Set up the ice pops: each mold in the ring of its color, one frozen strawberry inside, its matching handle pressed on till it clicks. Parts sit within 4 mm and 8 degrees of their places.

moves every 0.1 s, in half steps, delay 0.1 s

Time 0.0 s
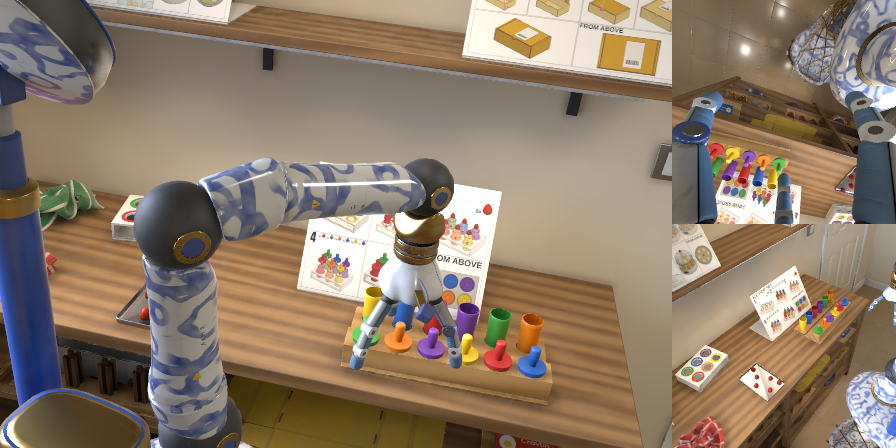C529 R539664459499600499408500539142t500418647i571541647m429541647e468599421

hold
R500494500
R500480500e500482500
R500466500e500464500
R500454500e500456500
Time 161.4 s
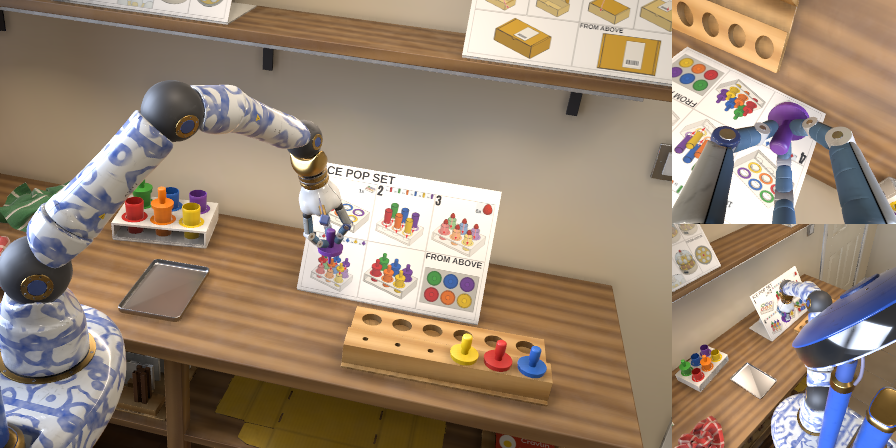C529 R509695589527595516409520535014t500484645i514508646m489507646e444604521

R423498572499488502500
R423496572500488500500
R423496572502486501500
R424496570502486501500
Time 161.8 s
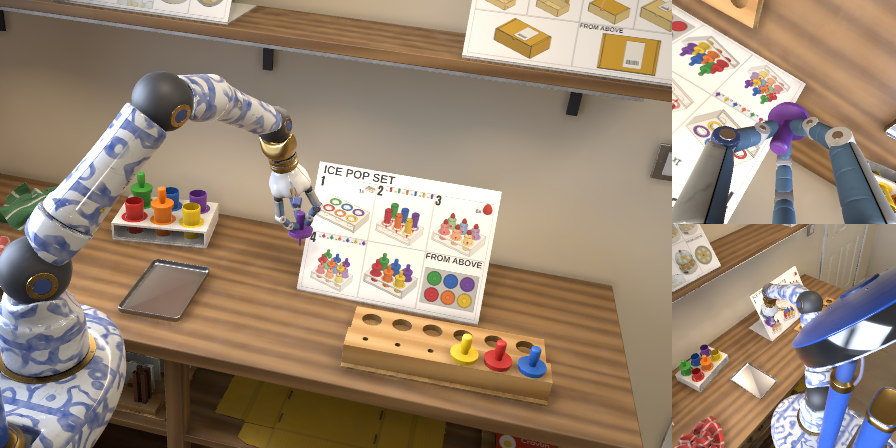C529 R492694605525595518405520526014t500484645i514508646m489507646e439604528

R424498570500486500500
R423498572500486500500
R423498572502486501500
R424496570502488501500
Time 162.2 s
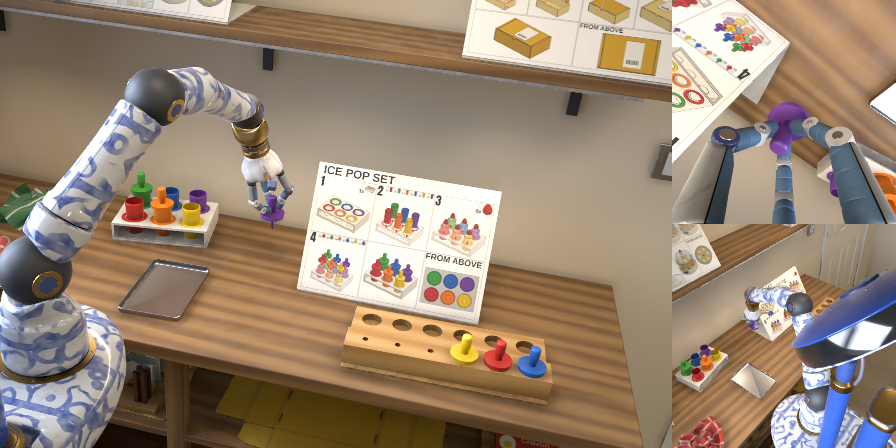C529 R476694621523595521403520515014t500484645i514508646m489507646e434605537

R421496571500488500500
R421498571500488500500
R424498570502488501500i480490488
R424496570502488501500
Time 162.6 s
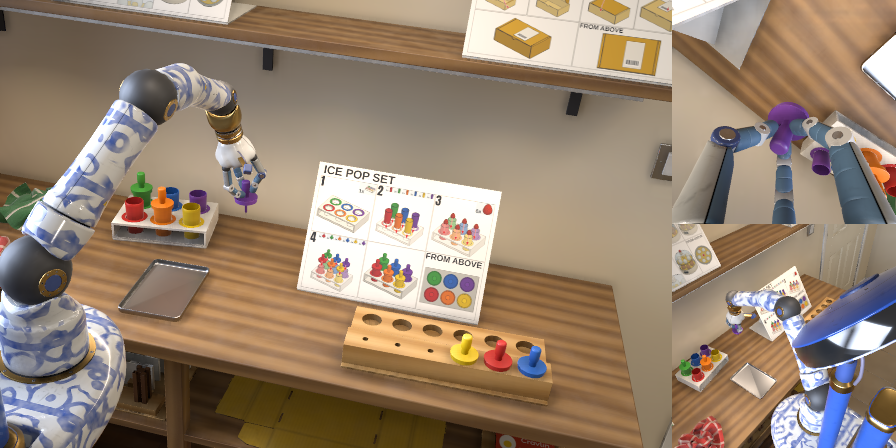C529 R457693639520595523402520506014t500484645i514508646m489507646e429610547

R423496572500488500500
R423498572500490500500
R424498570502490501500
R427498569502492501500
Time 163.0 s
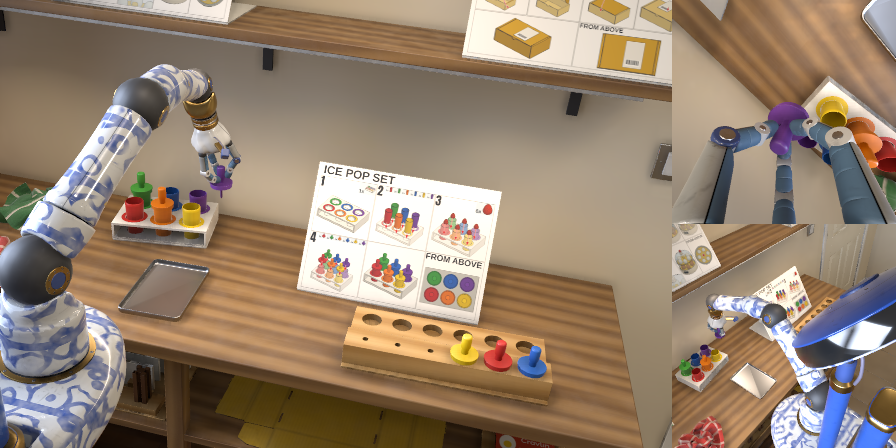C529 R442693653518595524402519499014t500484645i514508646m489507646e422619558

R430502566503492499500
R444514553503494499500
R461522535500496500500
R482516518
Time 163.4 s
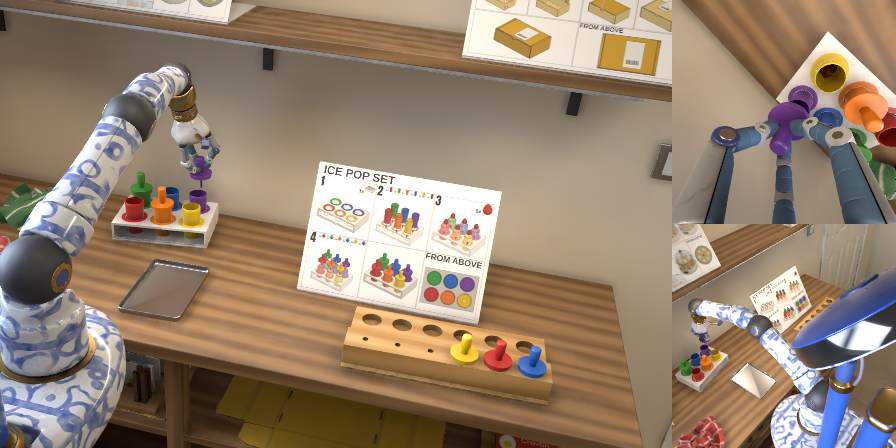C529 R429695665517595525402519494014t500484645i514508646m489507646e414631568

R495506506503498499500
hold
hold
R501522507496500503500
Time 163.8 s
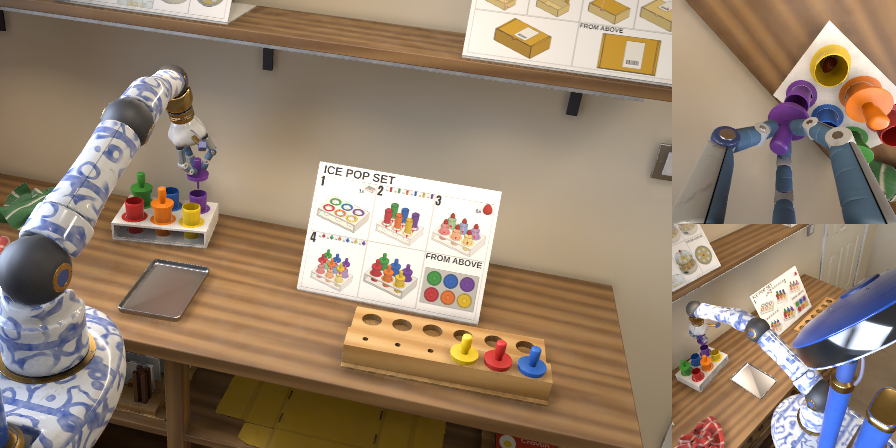C529 R429697666517595525402520494014t500484645i514508646m489507646e414631568

R502544510493500505500
R501552507493500505500
R501546503496500503500
R500536500
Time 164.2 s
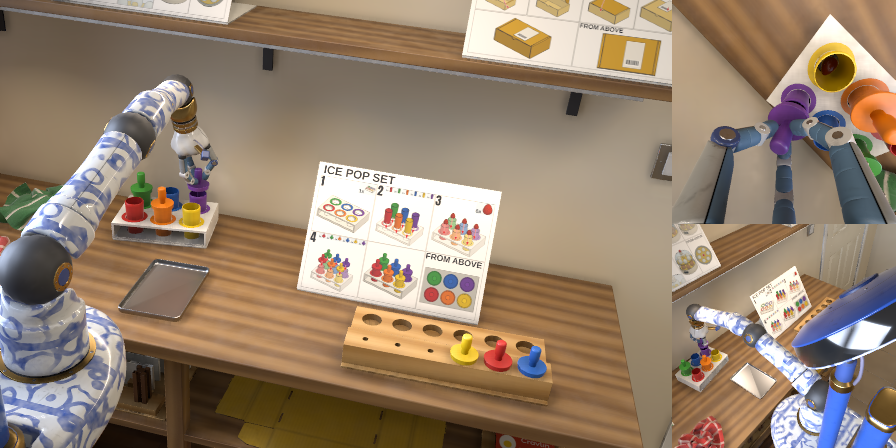C529 R429706667514597521402516493014t500484645i514508646m489507646e413641572

R499526502
R500526500500500500500
R500526500
R500528500i480491489
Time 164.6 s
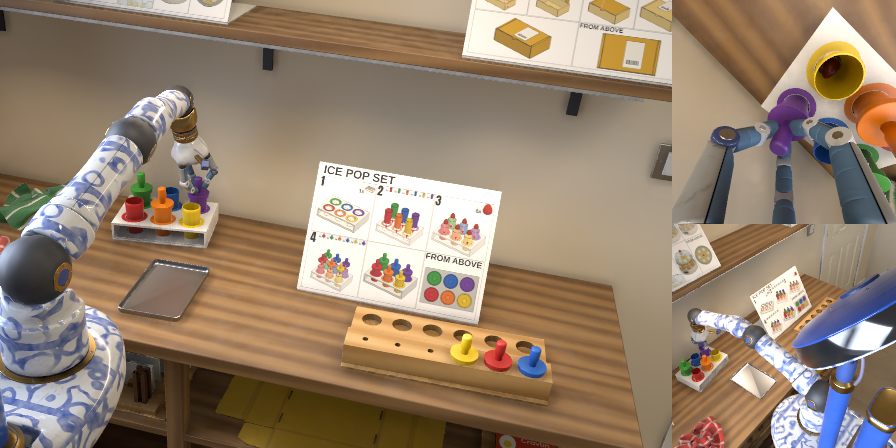C529 R429711667515596522402517493014t500484645i514508645m489506645e414642573

R499532502
R500532500i481490489
R502528501
R504512502
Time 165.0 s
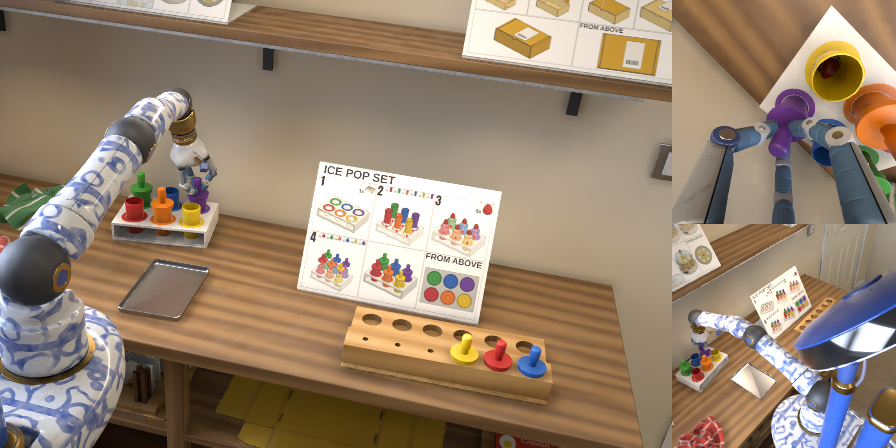C529 R428711667515596522402517493013t500484645i513507644m488505645e414642573

R504494502
R502478501
R500468500
R500474500
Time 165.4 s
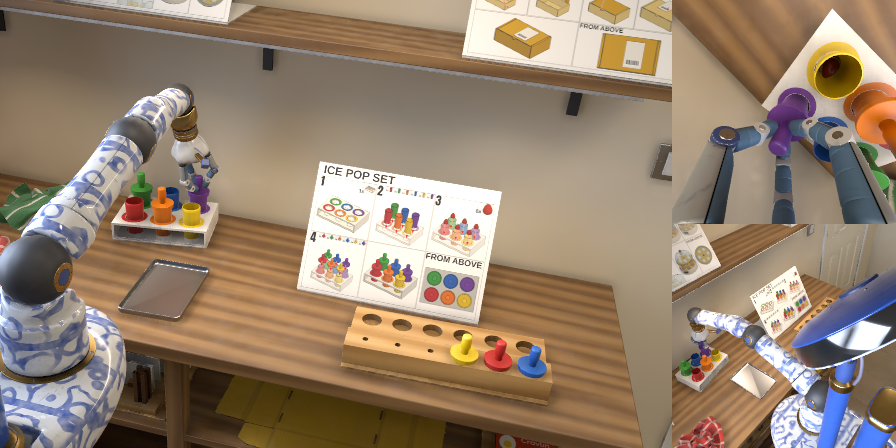C529 R429707667514597521402516493014t500484646i514507645m488505645e413641573

R500490500
R500500500498500499500
hold
hold
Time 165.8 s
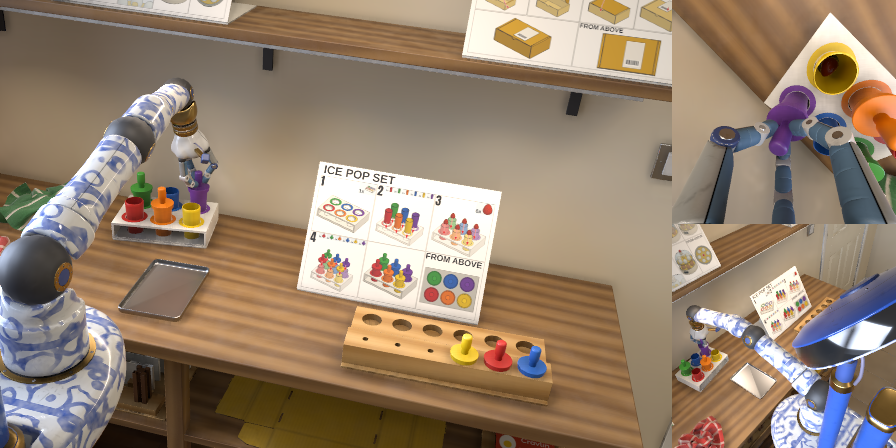C529 R429706667515597521402516493014t500484646i514507645m488505645e412642573

R502514496t500511495i485492492m515492492
R500528496t500504499i495497498m505497498
R499524497t500499500i501500500m499500500
R500512500i501501500m499501500
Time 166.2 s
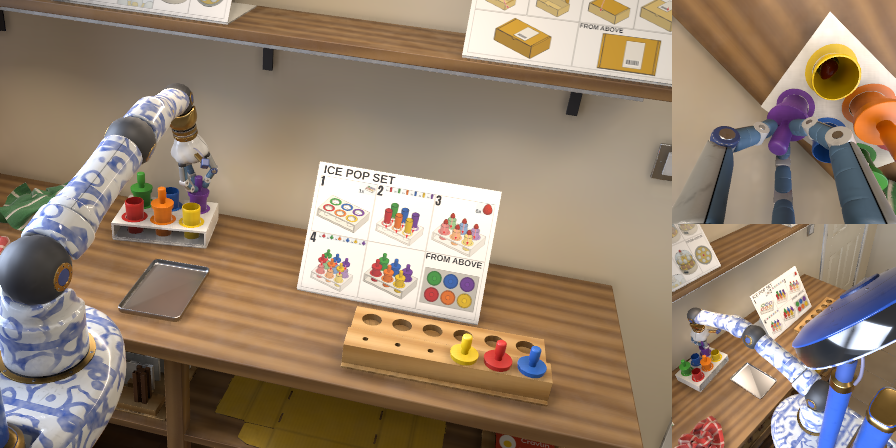C529 R429711667515597521402517493016t500482647i515507646m487505646e413642573

R501504498t500499499i501501499m499501499
Rt500498500i502501500m499501500
R500498500t500494500i505503500m494504500
R500492500t500489500i512508501m488508500
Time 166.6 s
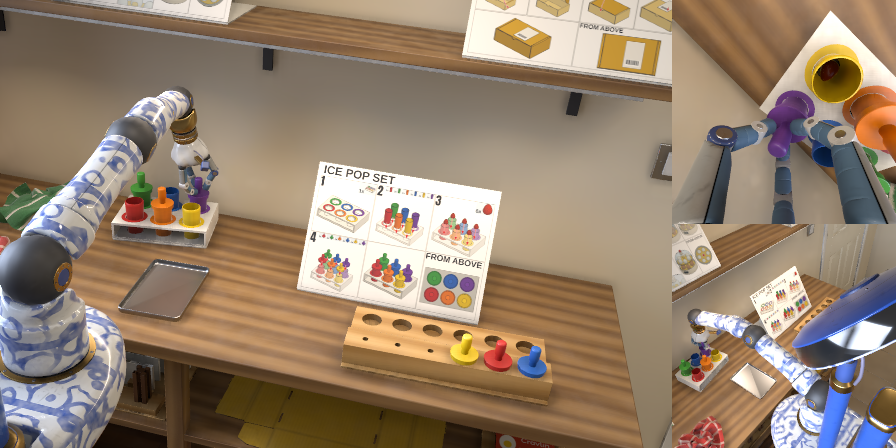C529 R429711667515597521402517493025t500478646i518509645m483508646e413642573

R498470499t500491500i510507501m489508501
R501446498i506504501
R503440493
R512448484
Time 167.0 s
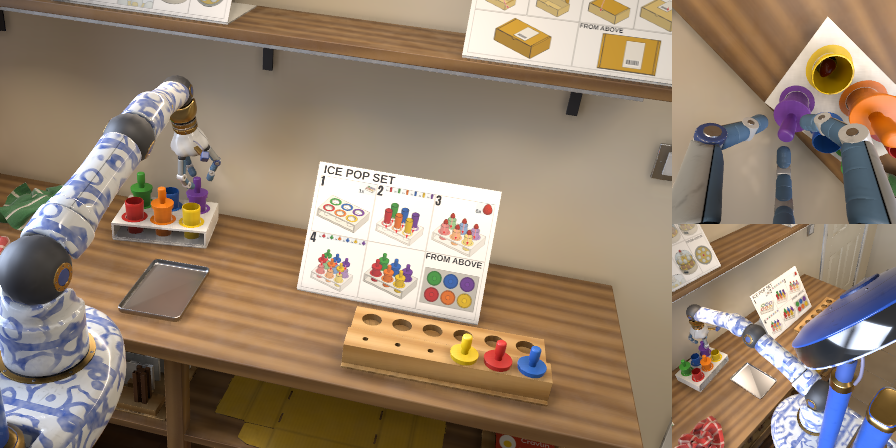C529 R429701666515597521402517493043t500471646i526515646m474515646e413638572

R529464458499504502500
R546476431499506502500
R557486414499508502500e554412428
R559494409497510501500
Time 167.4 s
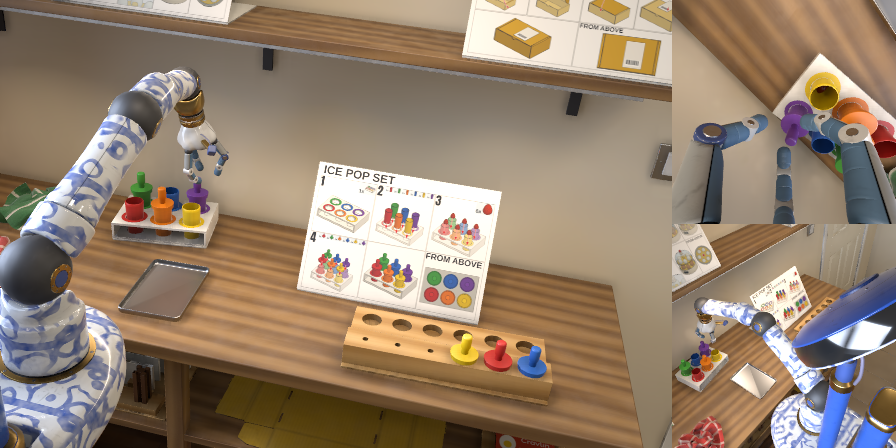C529 R438696653515597521401516497044t500470646i526515646m474515646e422621560

R561498410497512501500
R564500409496512503500
R564502409496512503500
R564504409496512503500
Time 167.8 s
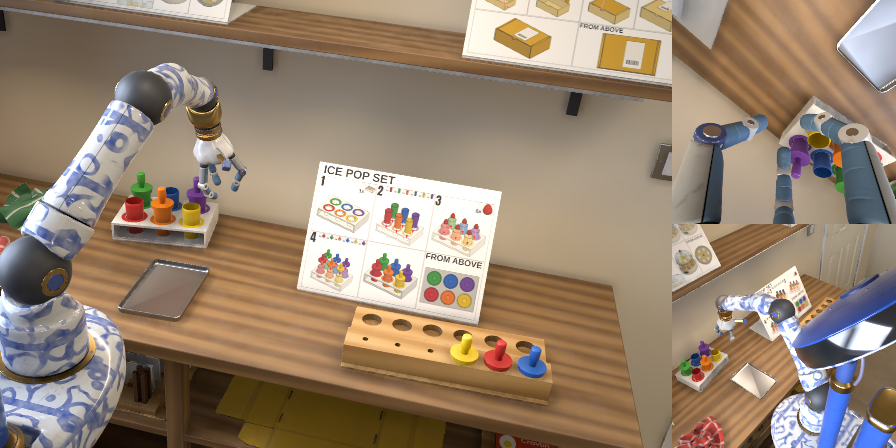C529 R452696632516597518401515506044t500470646i526515646m474515646e428608545

R561502410496512503500
R563502410497514501500
R563504410497514501500
R561506410496512503500
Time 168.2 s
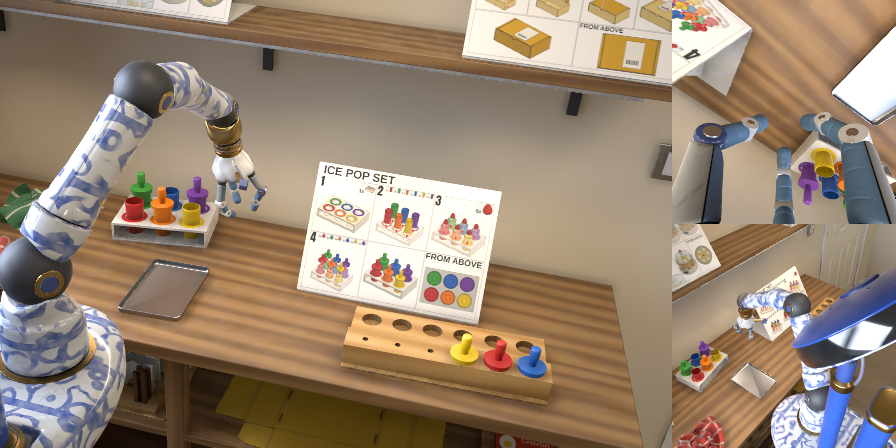C529 R465697612516597516402514516044t500470646i526515646m474515646e431601532

R563506410496510503500
R559510413497510501500
R550516429497508501500
R537520447
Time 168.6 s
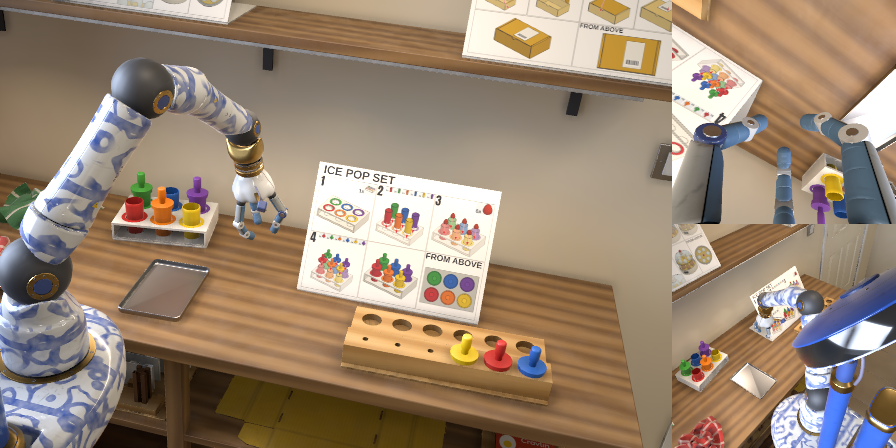C529 R479700592516598513403513523044t500470646i526515646m474515646e434597522

R520514472
R506504492500502500500
hold
hold
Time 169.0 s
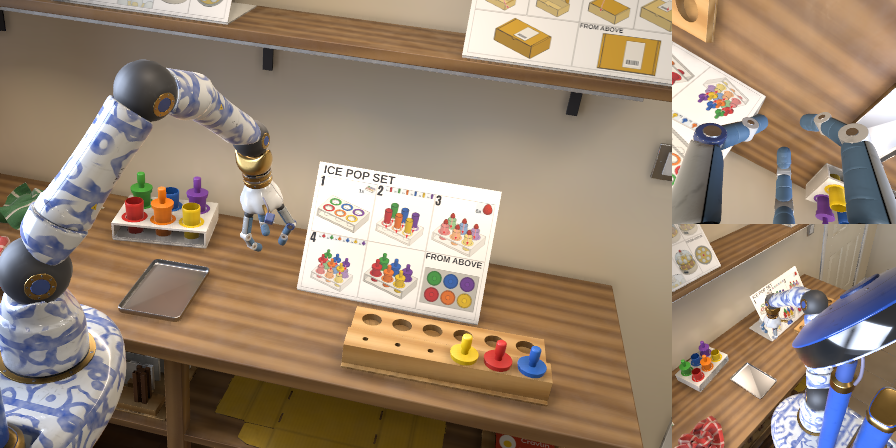C529 R480701590516598513404512523044t500470646i526515646m474515646e435597521

hold
B500494500
B500485500
B500475500
B500466499
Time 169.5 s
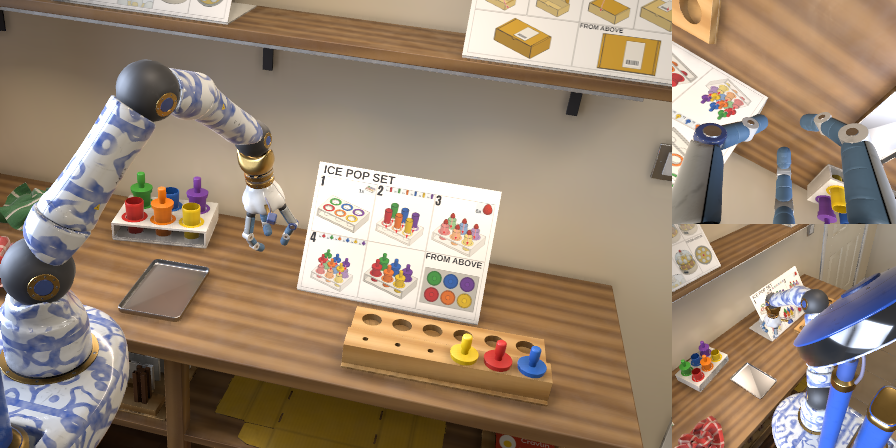C529 R484701589516598513404513523044t500470646i526515646m474515646e441597520

B500458500
B500453500
B500452499
B500453499
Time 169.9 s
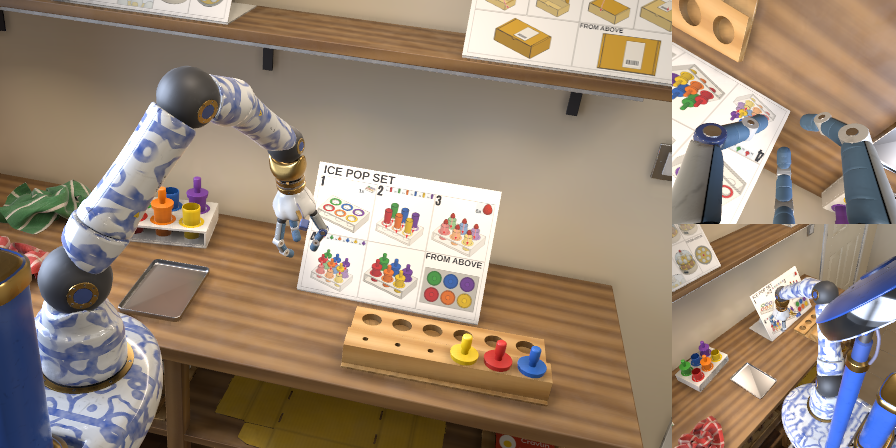C529 R503701584516598513404512524044t500470646i526515646m474515646e460597515

B500456500
B500461500
B500470500
B500479500
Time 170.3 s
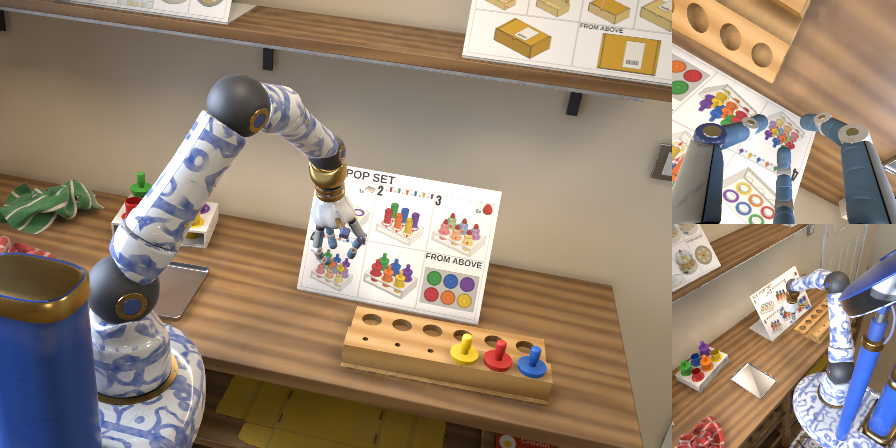C529 R521701580516598513404512524044t500470646i526515646m474515646e477598511

B500490500
hold
hold
hold
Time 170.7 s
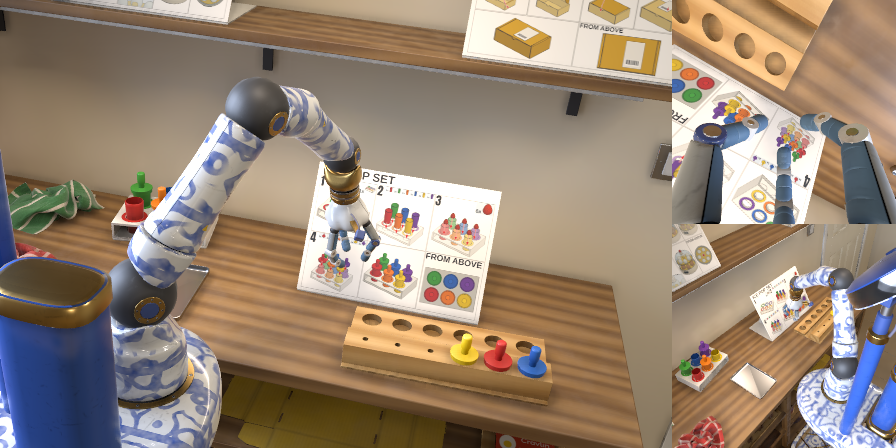C529 R524701579516598513404512524044t500470646i526515646m474515646e479598511

hold
hold
R515490487
R533482474500502500500
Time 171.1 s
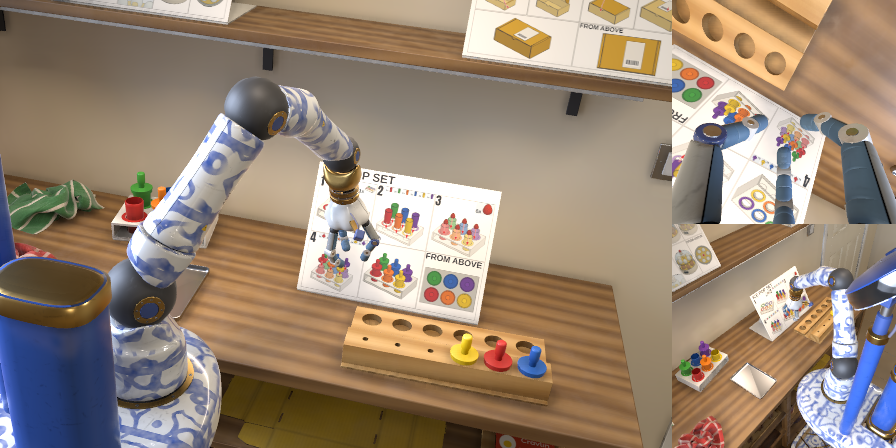C529 R525701579516598513404512524044t500470646i526515646m474515646e479597510

R551484458500506500500
R567492448499510502500
R575500441499512502500
R577504437497512501500
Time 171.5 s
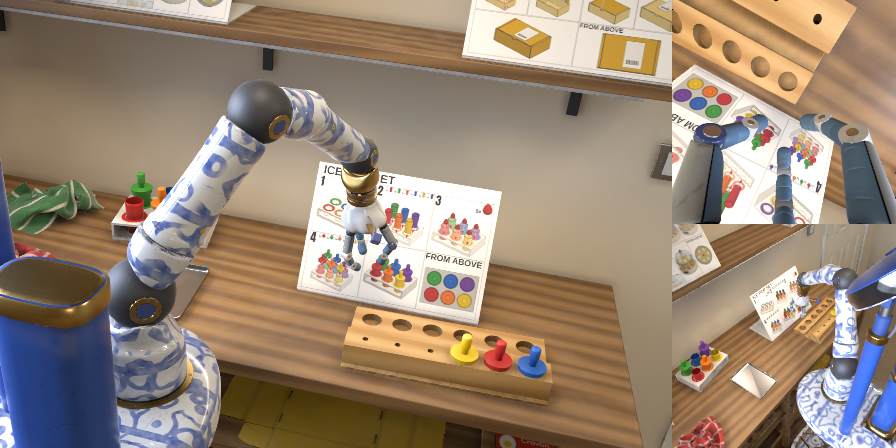C529 R537698569516598512405512529044t500470646i526515646m474515646e483598505

R577506437497512501500
R575508441499514502500
R576510439499514502500
R576510439498514499500
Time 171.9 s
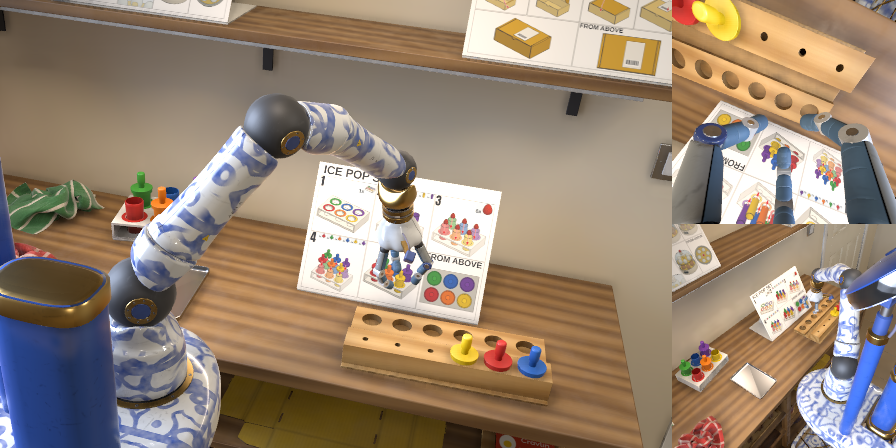C529 R554700555515598509408510538044t500470646i526515646m474515646e491602500

R576510439498514499500
R576512439497514501500
R575516441497512501500
R570518443498510499500
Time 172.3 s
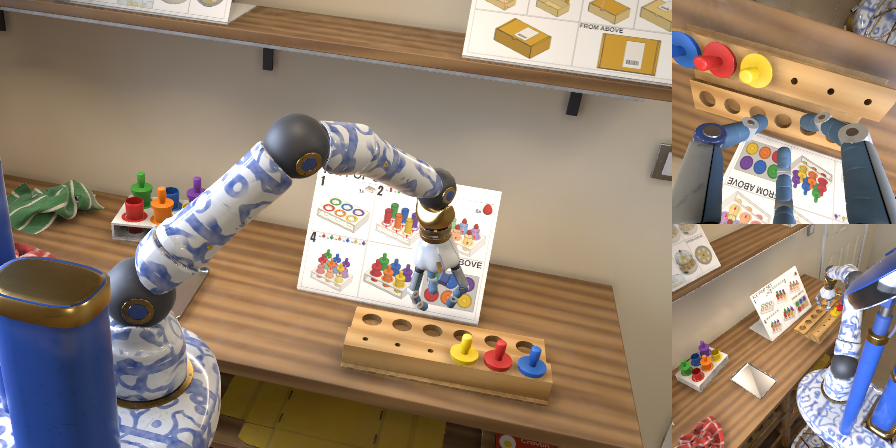C529 R571702541514599506412510547044t500470646i526515646m474515646e499609497

R556522454500508500500
R540522468501506498500
R521514484
hold
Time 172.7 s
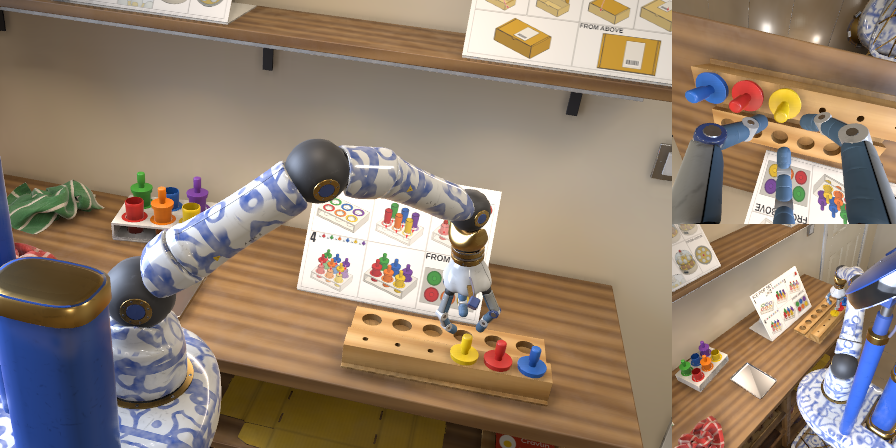C529 R581707532514599505415510552044t500470646i526515646m474515646e504615495

hold
hold
R502520501t500502500i498499500m502499500
R502542501t500504500i496498500m504498500
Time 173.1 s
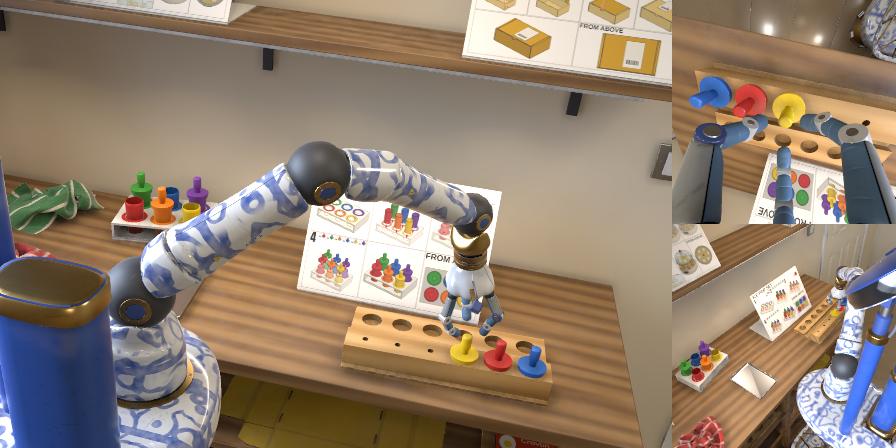C529 R582708532515599505415510552044t500470646i526515646m474515646e505616495

R500548500
R500544500t500504500i496498500m504498500
R501532498t500504500i496498500m504498500
R500522500t500504500i496498500m504498500
